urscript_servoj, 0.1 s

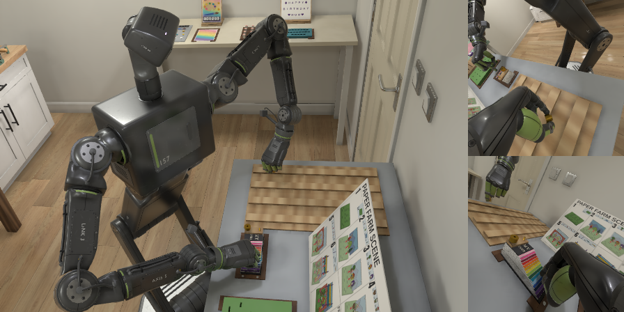R joints 50 41 -94 113 37 -17 27, 330 32 42, -2 40 -92, 41 84 36, 0, tips 21 44 80, 17 48 125, 6 44 74, -10 40 66, -22 38 60. L joints 36 111 -91 133 101 -34 -80, 123 369 64, -9 21 -97, -8 97 22, 7, tips 15 -31 124, 15 -62 125, 7 -45 63, -10 -42 56, -22 -42 51. Torso joints 470. Base. Camera 914 -488 1069, -59 51 -63, 69 72 -7
servoj([0.8730, 0.7157, -1.6391, 1.9759, 0.6383, -0.3037, 0.4630]) # right
rq_move(255) # right
set_thumb([0.021, 0.044, 0.080]) # right
set_index([0.017, 0.048, 0.125]) # right
set_middle([0.006, 0.044, 0.074]) # right
set_ring([-0.010, 0.040, 0.066]) # right
set_little([-0.022, 0.038, 0.060]) # right
servoj([0.6304, 1.9299, -1.5821, 2.3210, 1.7655, -0.5977, -1.3970]) # left
rq_move(237) # left
set_thumb([0.015, -0.031, 0.124]) # left
set_index([0.015, -0.062, 0.125]) # left
set_middle([0.007, -0.045, 0.063]) # left
set_ring([-0.010, -0.042, 0.056]) # left
set_little([-0.022, -0.042, 0.051]) # left
set_torso([0.470])
set_base([0.000, 0.000, 0.0000])

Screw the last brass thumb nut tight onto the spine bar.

set_ring([-0.010, 0.040, 0.067]) # right
servoj([0.6275, 1.9824, -1.6434, 2.3663, 1.6905, -0.4347, -1.4186]) # left
rq_move(255) # left
set_thumb([0.016, -0.041, 0.121]) # left
set_index([0.017, -0.052, 0.122]) # left
set_middle([0.007, -0.044, 0.063]) # left
set_little([-0.021, -0.042, 0.050]) # left
set_base([0.000, 0.000, -0.0002])
